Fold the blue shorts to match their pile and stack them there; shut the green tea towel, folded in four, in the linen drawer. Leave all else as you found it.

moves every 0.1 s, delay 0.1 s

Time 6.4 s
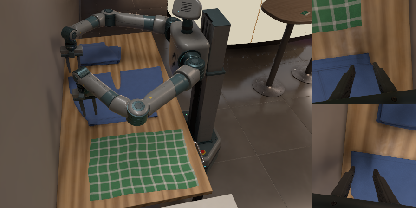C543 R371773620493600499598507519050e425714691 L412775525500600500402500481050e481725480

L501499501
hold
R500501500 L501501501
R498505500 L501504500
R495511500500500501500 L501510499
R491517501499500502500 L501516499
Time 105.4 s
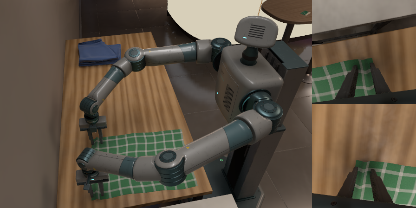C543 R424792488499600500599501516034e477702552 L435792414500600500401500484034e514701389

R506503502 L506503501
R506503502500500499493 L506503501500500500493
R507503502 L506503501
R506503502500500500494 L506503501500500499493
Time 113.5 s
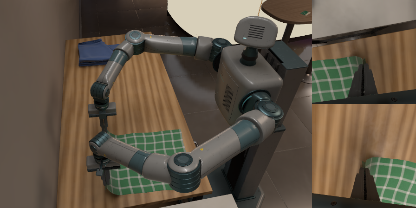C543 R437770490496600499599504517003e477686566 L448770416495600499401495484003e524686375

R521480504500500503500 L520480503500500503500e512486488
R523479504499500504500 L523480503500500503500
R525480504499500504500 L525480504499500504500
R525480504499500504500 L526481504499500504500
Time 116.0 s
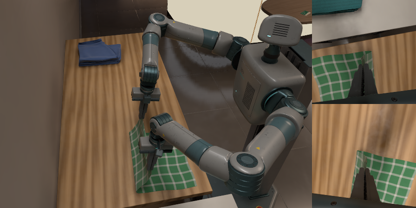C543 R486752498483598497597517516003e507671583 L498752423483598497403483484003e567672365

R497502500500500500500 B473501500
B488500500
hold
hold
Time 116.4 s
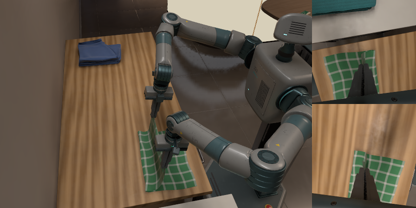C543 R498753499483598497597518516003e519672585 L510753425483598497403483484003e579673368

hold
hold
hold
hold
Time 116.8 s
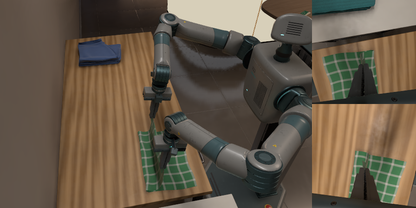C543 R497753499483599497597517516003e519671585 L509753425483599497403483484003e579672367

hold
hold
R501499501
hold
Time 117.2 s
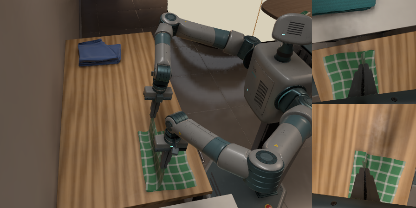C543 R497753499483599497597517516003e519672585 L509753425483599497403483484003e579673367

R502499501 L503499501
R503502501500500501500 L504501501500500501500
R505506501499500502500 L506505501499500502500
R509510502499500504500 L508510501499500504500
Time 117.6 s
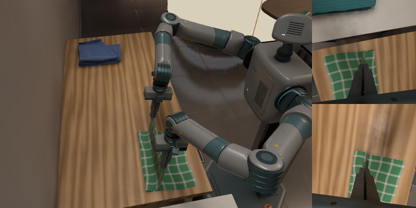C543 R498754500483598497597518516003e519672585 L509753425483598497403482484003e580673367

R511513502499500505500 L511514502499500505500
R515516503499500506500 L514516502499500506500
R516519502499500506500 L516519502499500506500
R518521503498500507500 L518521503498500507500
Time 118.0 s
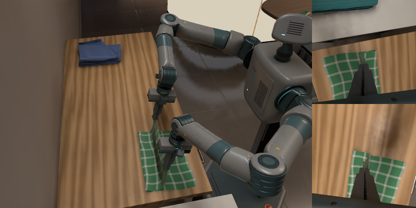C543 R501758500478597496596523516003e519673586 L512758425478597496404477484003e582675365

R518522503498500507500 L519522503498500507500
R519522504498500507500 L519522503498500508500
R518521503499500507500 L519521503499500507500
R518520503499500507500 L518520503499500507500e504513496
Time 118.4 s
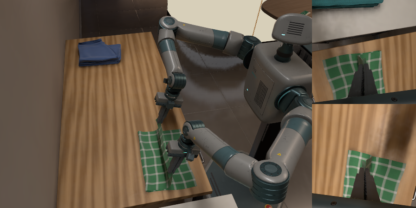C543 R507766501469595493593532515003e518679586 L519767426468595494407468485003e585681361

R518519503499500506500 L518518503499500506500e503513497
R518518503499500506500 L518518503498500506500
R519518504499500506500e497516491 L519517504498500506500
R520518504499500506500e497517490 L520518503498500506500
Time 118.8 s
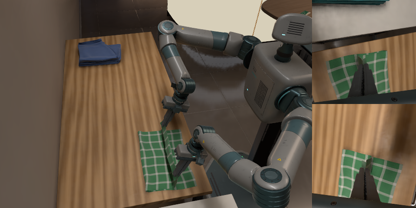C543 R513772501462592493591538515003e517683584 L524772427462592493409461485003e586684360

R522518504498500506500e497518491 L522519503499500506500
R522519504498500506500 L522519503499500506500
R522518504499500506500 L522518504499500506500
R521518504499500506500 L521517505499500505500
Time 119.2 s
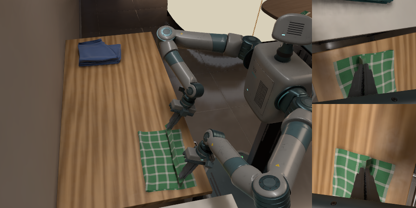C543 R519779502456589491588545514003e516689581 L531779428456589491412455486003e588691358

R519516504499500505500 L519515504499500505500
R516514504499501504500 L517513503499500504500
R513510503499501503500 L513510502499500504500
R510507502500500503500 L510507502
